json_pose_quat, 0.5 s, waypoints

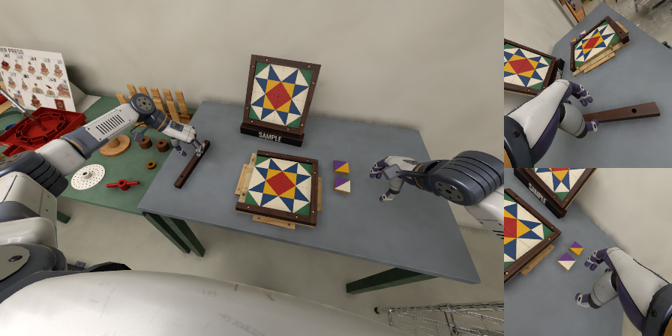R 481 -270 962, -1 0 -100, 100 9 -1, 60, tips 15 9 124, 24 85 125, 6 85 126, -10 40 66, -21 39 60. L 553 346 867, 0 -6 -100, -20 98 -6, 38, tips 15 -20 124, 23 -73 125, 6 -74 126, -10 -40 66, -21 -39 60. Base. Head 12 53. Camera 122 16 1433, 58 13 -80, 21 -98 0
{"right": {"position": [0.481, -0.270, 0.962], "rotation": [0.003, -0.674, -0.738, 0.001], "gripper": 0.060, "thumb": [0.015, 0.009, 0.124], "index": [0.024, 0.085, 0.125], "middle": [0.006, 0.085, 0.126], "ring": [-0.010, 0.040, 0.066], "little": [-0.021, 0.039, 0.060]}, "left": {"position": [0.553, 0.346, 0.867], "rotation": [0.004, 0.098, -0.995, 0.032], "gripper": 0.038, "thumb": [0.015, -0.020, 0.124], "index": [0.023, -0.073, 0.125], "middle": [0.006, -0.074, 0.126], "ring": [-0.010, -0.040, 0.066], "little": [-0.021, -0.039, 0.060]}, "base": [0.000, 0.000, 0.000], "head": [0.216, 0.930]}

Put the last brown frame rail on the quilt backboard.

{"right": {"position": [0.481, -0.271, 0.962], "gripper": 0.061, "thumb": [0.015, 0.010, 0.124], "ring": [-0.010, 0.040, 0.065]}, "left": {"position": [0.550, 0.350, 0.855], "rotation": [-0.001, -0.066, -0.998, 0.002], "index": [0.023, -0.074, 0.125], "middle": [0.006, -0.073, 0.126], "little": [-0.021, -0.039, 0.059]}}
